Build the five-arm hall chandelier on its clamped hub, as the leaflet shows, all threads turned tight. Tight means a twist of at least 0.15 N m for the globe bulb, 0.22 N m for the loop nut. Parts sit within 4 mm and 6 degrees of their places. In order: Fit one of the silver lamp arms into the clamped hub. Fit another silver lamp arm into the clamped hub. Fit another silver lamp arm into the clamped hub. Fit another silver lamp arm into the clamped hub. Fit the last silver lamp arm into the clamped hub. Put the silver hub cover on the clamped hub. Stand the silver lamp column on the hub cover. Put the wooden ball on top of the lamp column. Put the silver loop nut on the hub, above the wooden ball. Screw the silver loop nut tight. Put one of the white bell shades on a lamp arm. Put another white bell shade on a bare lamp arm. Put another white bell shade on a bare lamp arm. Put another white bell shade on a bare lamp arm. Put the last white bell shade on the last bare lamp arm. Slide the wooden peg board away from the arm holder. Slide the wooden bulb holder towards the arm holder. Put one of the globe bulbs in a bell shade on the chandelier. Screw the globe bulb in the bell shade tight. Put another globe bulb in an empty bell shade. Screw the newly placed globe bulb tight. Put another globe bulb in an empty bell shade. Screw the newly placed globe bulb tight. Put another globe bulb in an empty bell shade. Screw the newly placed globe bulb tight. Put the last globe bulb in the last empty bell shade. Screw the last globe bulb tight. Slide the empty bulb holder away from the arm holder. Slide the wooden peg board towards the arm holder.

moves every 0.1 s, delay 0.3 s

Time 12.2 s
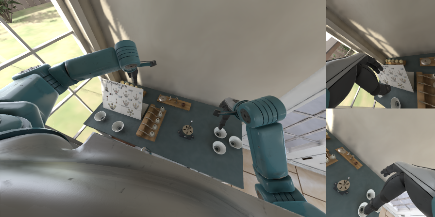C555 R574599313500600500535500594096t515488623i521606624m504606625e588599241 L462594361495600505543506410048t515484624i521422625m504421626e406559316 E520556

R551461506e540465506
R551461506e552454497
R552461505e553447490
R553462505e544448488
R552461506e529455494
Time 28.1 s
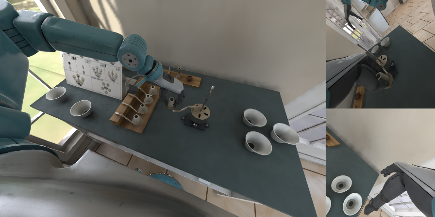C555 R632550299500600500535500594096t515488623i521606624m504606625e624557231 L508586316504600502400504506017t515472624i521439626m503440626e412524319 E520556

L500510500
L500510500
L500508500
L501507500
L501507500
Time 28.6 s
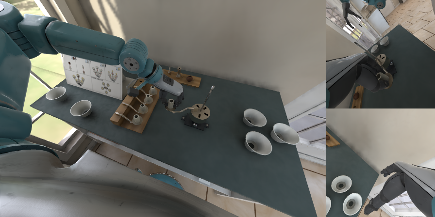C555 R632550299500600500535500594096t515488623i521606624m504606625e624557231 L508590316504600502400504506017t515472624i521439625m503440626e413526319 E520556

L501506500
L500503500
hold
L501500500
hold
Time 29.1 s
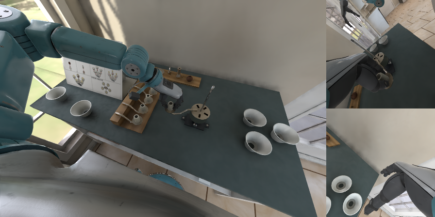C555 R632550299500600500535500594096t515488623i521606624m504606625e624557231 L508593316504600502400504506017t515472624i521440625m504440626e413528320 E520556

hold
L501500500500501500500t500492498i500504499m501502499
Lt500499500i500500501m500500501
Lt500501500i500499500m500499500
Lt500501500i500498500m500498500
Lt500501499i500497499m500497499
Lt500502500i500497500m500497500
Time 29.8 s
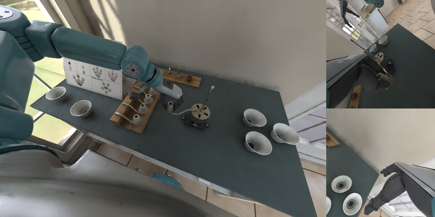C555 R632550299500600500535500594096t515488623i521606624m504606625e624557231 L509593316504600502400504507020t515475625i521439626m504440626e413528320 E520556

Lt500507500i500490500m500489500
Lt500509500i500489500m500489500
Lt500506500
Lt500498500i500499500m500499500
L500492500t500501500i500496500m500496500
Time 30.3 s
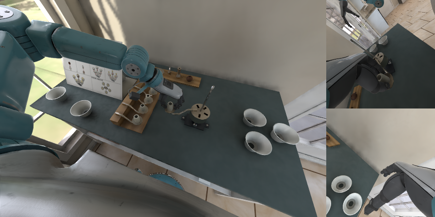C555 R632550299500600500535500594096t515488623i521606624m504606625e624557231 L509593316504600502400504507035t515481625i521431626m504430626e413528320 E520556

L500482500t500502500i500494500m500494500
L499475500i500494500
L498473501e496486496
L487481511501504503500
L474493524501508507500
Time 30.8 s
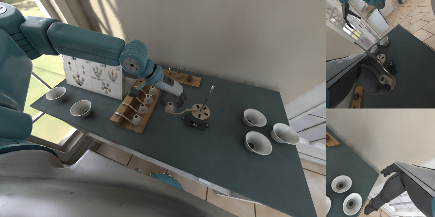C555 R632550299500600500535500594096t515488623i521606624m504606625e624557231 L509587316504600502400504507047t515484625i521422625m504422626e412525319 E520556

L463501533501510509500
L458505536501512510500
L457510537501513511500e493505497
L460514536501512512500e499503500
L471523526501508509500e502506502
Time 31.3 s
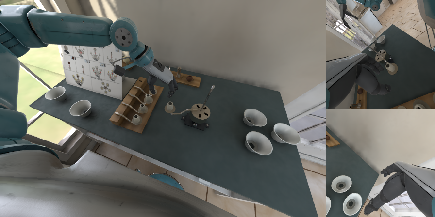C555 R632549299500600500535500594096t515488623i521606624m504606625e624557232 L492582330491600505403491523048t515485625i521422625m504421626e406525316 E520556

L485533513e502513503
L495533505e501512502
L499526502
L500515500
hold
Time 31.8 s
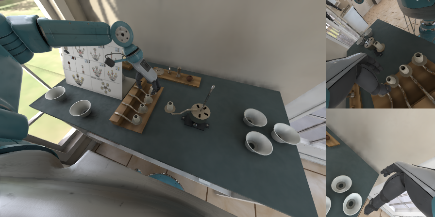C555 R632549299500600500535500594096t515488623i521606624m504606625e624557231 L481594340482598506407481532048t515485625i521422625m504421626e406529316 E520556

hold
L500500500500501500500
hold
L501500500500500500500
hold
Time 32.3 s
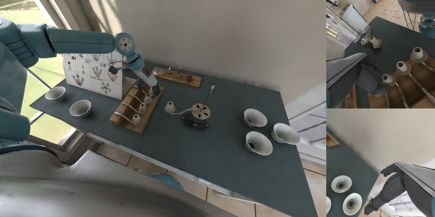C555 R632549299500600500535500594096t515488623i521606624m504606625e624557231 L481598340482598507407481532048t515485625i521422625m504421626e406531317 E520556

L500500499
hold
hold
L500506500499500500500t500494500i500505500m500505500
L500511500499500501500t500493500m500506500
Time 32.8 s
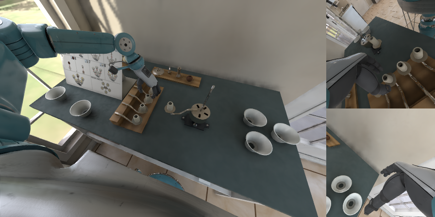C555 R632549299500600500535500594096t515488623i521606624m504606625e624557231 L481599340482598507407481532048t515485625i521422625m504421626e406531317 E520556

L500513500499500501500i500505500
L500513500t500495500i500505500m500506500
L500513500t500496500i500505500m500506500
L500511500t500496500i500505500m500506500
L500507500t500495500i500505500m500506500
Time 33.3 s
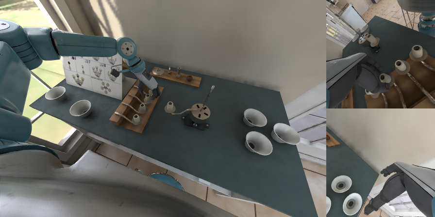C555 R632549299500600500535500594096t515488623i521606624m504606625e624557231 L481604340481598505408481533035t515478625i521428625m504428626e407533317 E520556

Lt500495500i500505500m500506500
Lt500495500i500505500m500506500
Lt500495500i500505500m500506500
Lt500499499i500501499m500502499
Lt500493498i500504499m501503498
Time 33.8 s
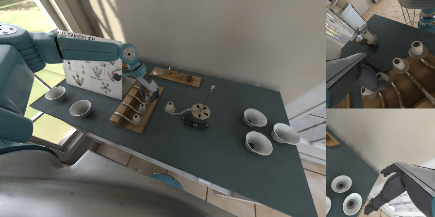C555 R632549299500600500535500594096t515488623i521606624m504606625e624557231 L481607340481598505408481533021t515472625i521435626m504436626e408535318 E520556

Lt501487496i500507497m501505497
Lt501483495i500510497m501506497
Lt501485495
Lt501485496m500507498
hold
L500494500t500490497i499506498m500505498
L500484500
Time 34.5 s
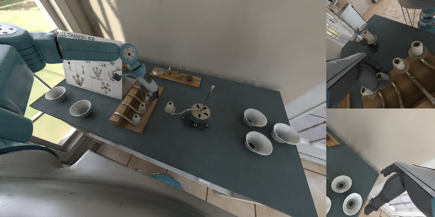C555 R632549299500600500535500594096t515488623i521606624m504606625e624557231 L481607340481598505408481533018t516470624i522437625m504437625e408535318 E520556

L500476500e499489499
L500474500t501489497e498486498
L502473499500499500500t501487496i499507498
L505470497500496500500t501486496i499508498m500505498
L512469493500488500500t501484496i499509498m500506498
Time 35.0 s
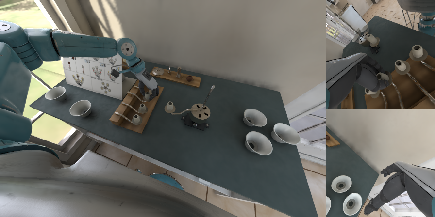C555 R632549299500600500535500594096t515488623i521606624m504606625e624557231 L481600340482598506407481533018t515471624i521437625m504437625e407531317 E520556

L521470487501477499500
L528472483501470499500e506477499
L531472481501467499500e511473501
L531472481501466498500e515471500
L531473482501467498500
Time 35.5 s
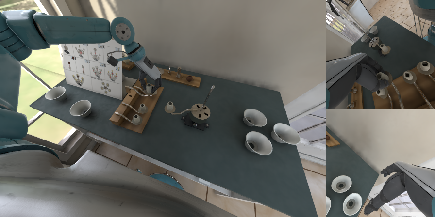C555 R632549299500600500535500594096t515488623i521606624m504606625e624557231 L487584336481598502402481510018t516470624i521437625m503437626e407522316 E520556

L530476486501467498500
L530479491501466498500
L530484498501466498500
L528490504501467499500e541476500
L526495509501467499500
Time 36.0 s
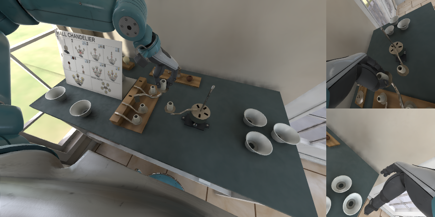C555 R632549299500600500535500594096t515488623i521606624m504606625e624557232 L503571327485599494413484453018t516470624i521437625m503437626e419507316 E520556

L524498514502466498500
L523502519502466498500
L523506523502467498500
L524508525501467499500e545501498
L524509526501467499500
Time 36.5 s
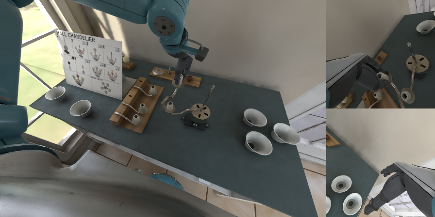C555 R632549299500600500535500594096t515488623i521606624m504606625e624557232 L518567331492599490456488411018t516470624i521437625m503437626e441499317 E520556

L522510525502469499500
L520512523502472498500
L514515517502480499500
L507519508501491500500
L502517502501498500500
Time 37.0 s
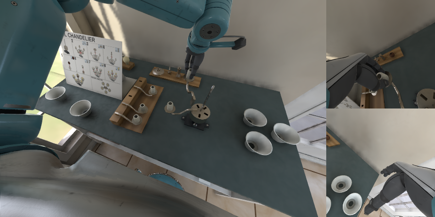C555 R632549299500600500535500594096t515488623i521606624m504606625e624557231 L530572344500599490513490401018t516470624i521437625m503437626e464504315 E520556

L500509500
hold
hold
hold
hold
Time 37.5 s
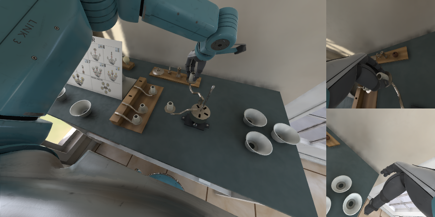C555 R632549299500600500535500594096t515488623i521606624m504606625e624557231 L533579347502600492526491404018t516470624i521437625m503437626e469508316 E520556

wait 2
L500504499500501499500
L500508499501501498500t500486496i500510497
L499509500501501498500
L500508500
L500507500e498506503
L500507500e498510504
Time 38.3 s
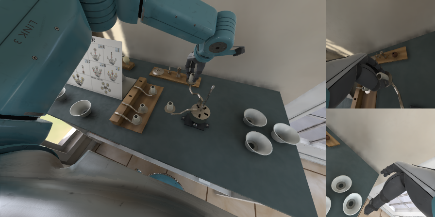C555 R632549299500600500535500594096t515488623i521606624m504606625e624557231 L533581347504600493524492403018t515470624i521437625m503437626e468509317 E520556

L500506500
L500506500
hold
hold
hold
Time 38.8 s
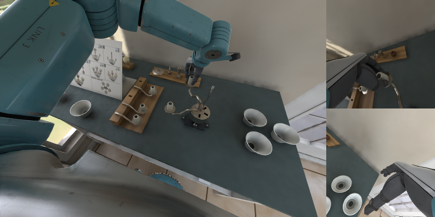C555 R632550299500600500535500594096t515488623i521606624m504606625e624557232 L533585347504600493524492403017t515469624i521437625m503437626e468513318 E520556

L500500499t500491497i499506498m501505498
hold
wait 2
L500495500
L500490500
L500488500
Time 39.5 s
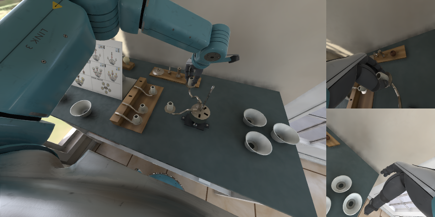C555 R632550299500600500535500594096t515488623i521606624m504606625e624557231 L533586347504600493524492403018t515470624i521437625m504437626e468513318 E520556

L500488500
hold
L500497500
Lt502488497i500507498m500506498
Lt502487496i500508497
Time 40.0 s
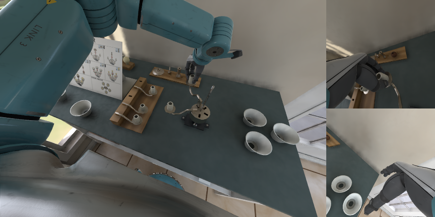C555 R632550299500600500535500594096t515488623i521606624m504606625e624557231 L533581347504600493524492403018t515470624i521437625m504437626e467511318 E520556

Lt502485496i500509497m500507497
hold
hold
L500502500503499501500
L500504500505497502500
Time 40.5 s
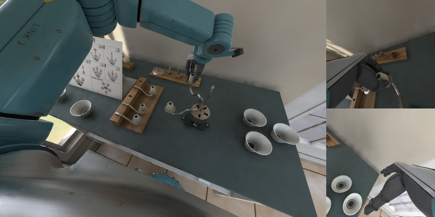C555 R632550299500600500535500594096t515488623i521606624m504606625e624557231 L533581347504600493524492403017t515470624i522438625m503438625e467511318 E520556

L501504500505497502500
L500505500
L500506500
L500506500
L500507500
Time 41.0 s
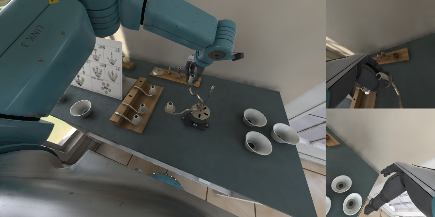C555 R632550299500600500535500594096t515488623i521606624m504606625e624557231 L533582347502600499527498404017t515470624i522438625m503438625e469512317 E520556

L500507500
hold
hold
L500501500501500501500t501488497i499508498m501506498
Lt501491498i499506498m501505498
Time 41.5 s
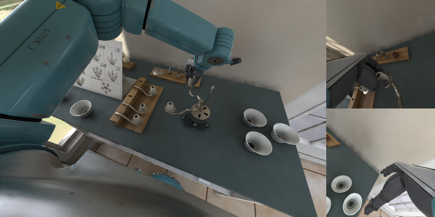C555 R632550299500600500535500594096t515488623i521606624m504606625e624557231 L533586347502600499527498404017t515469624i522437625m503437626e470513317 E520556

L500500500
hold
hold
L500495500
L500490500
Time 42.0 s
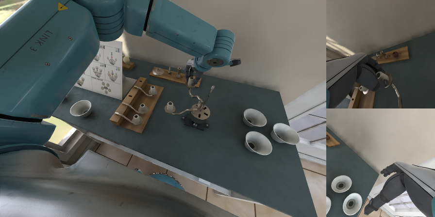C555 R632550299500600500535500594096t515488623i521606624m504606625e624557231 L533586347501600499527499404018t516470624i521437625m504437626e470513317 E520556

L500488500
L500489500e498492498
L500492500e499493497
hold
Lt500488496i499507498
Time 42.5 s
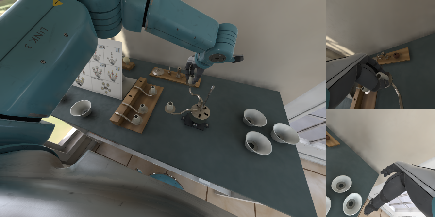C555 R632550299500600500535500594096t515488623i521606624m504606625e624557231 L533581347501600499527499404018t516470624i521437625m504438625e470511317 E520556

Lt500486496m500505498
Lt501485496i499509498m500506498
hold
hold
Li500509497
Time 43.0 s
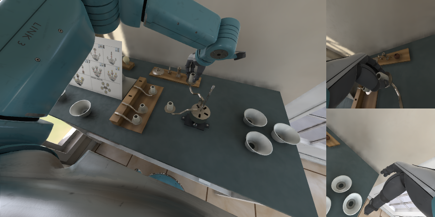C555 R632549299500600500535500594096t515488623i521606624m504606625e624557232 L533580347501600499527499404017t516470624i521437625m503438625e470510316 E520556

hold
hold
L501502500501502499500
L501504500502503499500
L500506499502503500500
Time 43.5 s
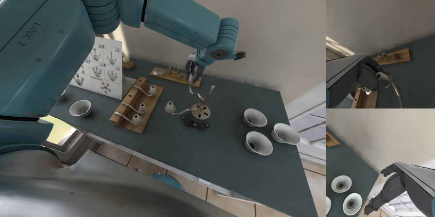C555 R632549299500600500535500594096t515488623i521606624m504606625e624557231 L533580347501600499527499404017t516470624i521438625m503438625e470510316 E520556

L500506500
L500506500
L500506500
L500506500
L500505500t500485495
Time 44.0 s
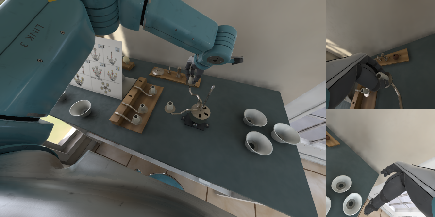C555 R632549299500600500535500594096t515488623i521606624m504606625e624557231 L533583347502600502523501403017t516470624i521438625m503438625e469511316 E520556

L500503500
hold
hold
hold
hold
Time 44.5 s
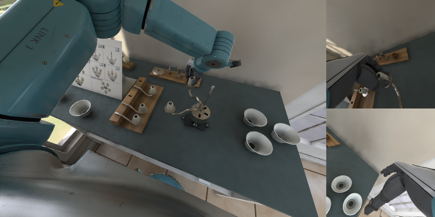C555 R632549299500600500535500594096t515488623i521606624m504606625e624557231 L533585347502600502523501403017t516470624i521438625m503438626e470512317 E520556

L500504500
L500508500
L500510500e498511504
L500510499e499514505
L500509499
L501508499
L501506499
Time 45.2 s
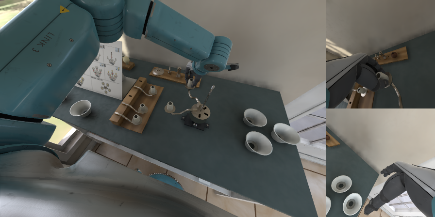C555 R632549299500600500535500594096t515488623i521606624m504606625e624557231 L533589347502600502524501403017t516469624i521437625m503438626e470516318 E520556

L500506499
Lt500487496m501507497
L501502499
hold
hold
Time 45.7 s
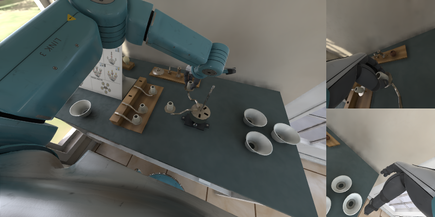C555 R632549299500600500535500594096t515488623i521606624m504606625e624557231 L533592347502600502524501403017t516469624i521437625m504437626e470518319 E520556

hold
Lt500493498i499505498m501504498
L500500499500501500500t500501500i500501500m500501500
Li500499500m500499500
Lt500502500i500499500m500499500
Lt500502500i500498500m500498500
Lt500503500i500498500m500497500
Lt500509500i500492500m500490499
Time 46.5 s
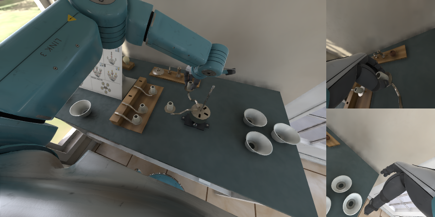C555 R632549299500600500535500594096t515488623i521606624m504606625e624557231 L533592347502600502523501403021t516471624i521434626m504435626e470518319 E520556

Lt500508500i500491499m500490498
Li500494499m500494499
Lt500501500i500499500m501500500
L500492500t500506500i500496500m500497500
L500481500m500496500
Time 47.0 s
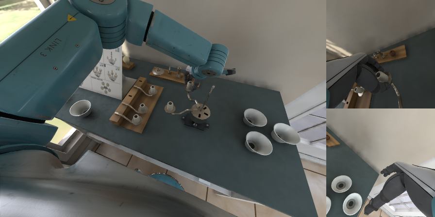C555 R632549299500600500535500594096t515488623i521606624m504606625e624557231 L533592347502600502523501403038t516479624i522426625m504425625e470518319 E520556

L499473500
L497471500500501500500
L491481502499511501500e479485502
L483494504498523502500e466489507
L477503505498531503500e455495509
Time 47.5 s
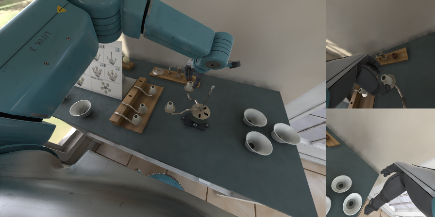C555 R632549299500600500535500594096t515488623i521606624m504606625e624557232 L533583347502600502522502402048t515484624i522422625m504422625e467513318 E520556

L475506504498533503500e452500508
L475507504497534503500e453504506
L475507504497534503500e453506503
L474506505498534503500e456507501
L474506505498533503500e459508499
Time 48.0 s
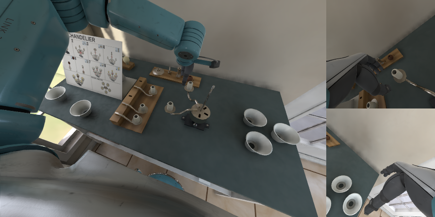C555 R632549299500600500535500594096t515488623i521606624m504606625e624557231 L522583349497600498470498405048t515485624i522422625m504421625e446511322 E520556

L474507504497533503500e465510498
L474507504497534504500
L474506505498534504500
L475506504498534503500
L475507504498534503500
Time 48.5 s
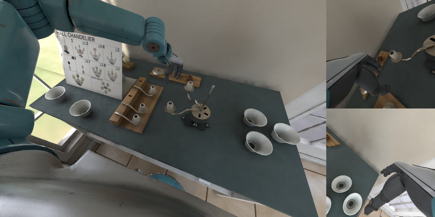C555 R632549298500600500535500594096t515488623i521606624m504606625e624557231 L508586351490599498421491439048t515485624i522422625m504421625e425515321 E520556

L475507504498534503500
L474507504498534504500
L474507504498534504500e498513501
L477509503498531503500e502511502
L482513502498526502500e505511503
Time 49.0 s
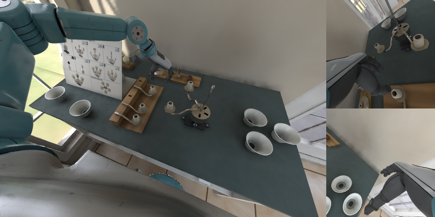C555 R632549299500600500535500594096t515488623i521606624m504606625e624557231 L494589353484599502401485495048t515485624i522422625m504421625e416525320 E520556

L489518502499516502500
L495520501500507501500
L499514500
L500506500
hold
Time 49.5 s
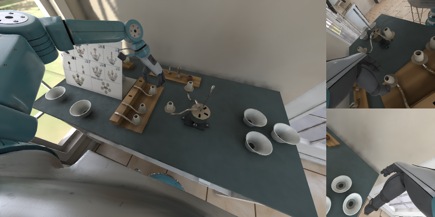C555 R632549299500600500535500594096t515488623i521606624m504606625e624557231 L486597355483598506407482532048t515485624i522422625m504421625e417532322 E520556

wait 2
L501506500500500501500t500495500i500504500m500504500
L501511500
L501514500i500504500m500505500
L500513500t500496500i500504500m500504500
L500512500i500504500m500504500
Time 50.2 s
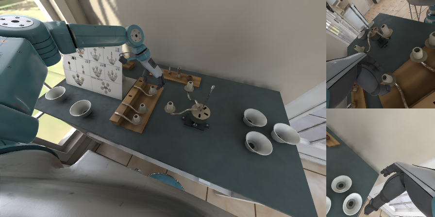C555 R632549299500600500535500594096t515488623i521606624m504606625e624557231 L486601355482598506407481533042t516482624i522424625m504424625e418533322 E520556

L500511500t500497500i500504500m500504500
Lt499497500i500504500m500504500
L500502500t499497500i500504500m500504500
Lt500497500m500504500
Lt500497500i500503500m500504500
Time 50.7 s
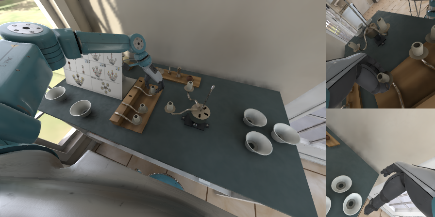C555 R632549299500600500535500594096t515488623i521606624m504606625e624557231 L486607355482598506407481533033t516478624i522430625m504430625e419536322 E520556

Lt500497500i500503500m500504500
Lt500497500i500503500m500504500
Lt500496500i500503500m500504500
Lt500496500i500504500m500504500
Lt500501500i500499500m501500500
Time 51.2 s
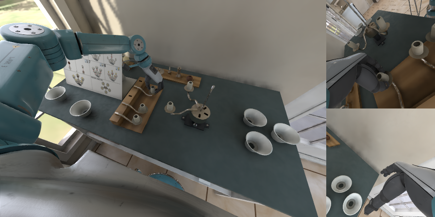C555 R632549299500600500535500594096t515488623i521606624m504606625e624557231 L486607355482598506407481533024t515474624i522434625m504435625e419536322 E520556

Lt500495499i499502499m500501499
Lt501489497i499506498m500503498
L500495500t501485496i499509497m500505498
L500485500
L500476500t501488497i500508498e498485499
L500472500t501491498i500506499
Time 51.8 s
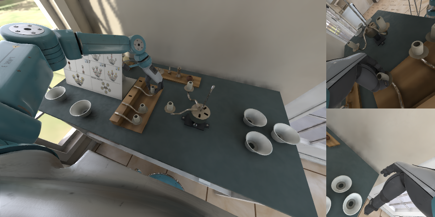C555 R632549299500600500535500594096t515488623i521606624m504606625e624557231 L486605355482598506407481533018t515470624i521436625m504437625e419536322 E520556

L503471499t501489497i500507498
L509469498499498500500t501488497i499508498
L521469495499493500500t501486496i499509497m500505498
L536469491500488499500
L548470488501485498500m500506498e522480503
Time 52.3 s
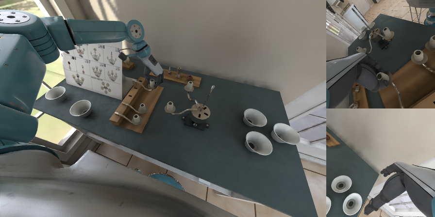C555 R632549299500600500535500594096t515488623i521606624m504606625e624557231 L489590354482598505407481530018t515471624i521437625m504438625e419529322 E520556

L552470487501484498500t501485496e527476502
L553472486501484498500e531476501
L554474486500483498500e537477500
L556478485500482498500e540479498
L558484485501482498500e544481495
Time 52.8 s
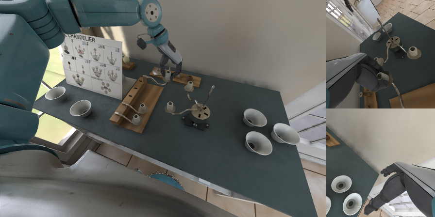C555 R632549299500600500535500594096t515488623i521606624m504606625e624557231 L514575347484599501401484504018t515470624i521437625m503438625e431519323 E520556

L559491484501481497500e547482492
L559496485501480497500e549486489
L559502484501481497500e554491486
L559507485500481497500e556496482
L555509486501482497500e555501480
